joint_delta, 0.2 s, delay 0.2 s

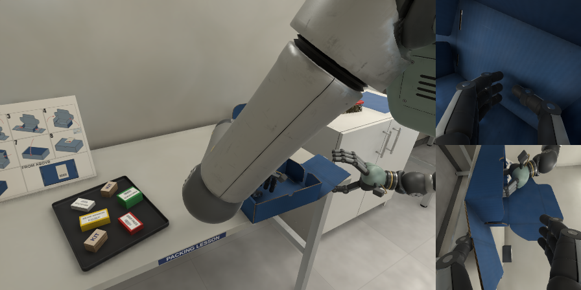R joints -17 50 -52 90 28 40 32, 355 -183 84, 72 70 -3, 1 3 100, 111, tips 0 -67 144, 23 62 147, 0 62 146, -23 62 146. L joints 21 23 -44 89 -63 -44 35, 449 31 23, 12 -36 -93, -27 89 -38, 15, tips 0 15 142, 23 -18 147, 0 -18 147, -23 -18 146. Torso joints 869. Base. Camera -91 509 577, 76 -43 -48, -48 -88 2

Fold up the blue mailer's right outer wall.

R560523496541433496521493t500504501i500495500m500495500r500495500 L493501493482526507475537t500537506i500500499m500501499r500500500 T499 B500500500
